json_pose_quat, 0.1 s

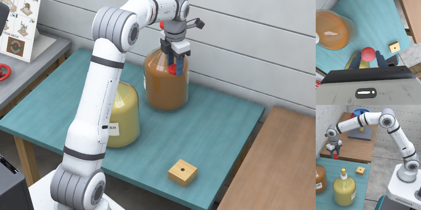R 618 170 290, 0 -1 -100, -28 -96 1, 44. Camera -419 -737 1353, 54 51 -67, 68 -73 -1
{"arm": {"position": [0.618, 0.170, 0.290], "rotation": [0.003, 0.990, -0.143, 0.000], "gripper": 0.044}}

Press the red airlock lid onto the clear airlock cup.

{"arm": {"position": [0.588, 0.196, 0.328], "rotation": [0.003, 0.990, -0.142, -0.003], "gripper": 0.034}}
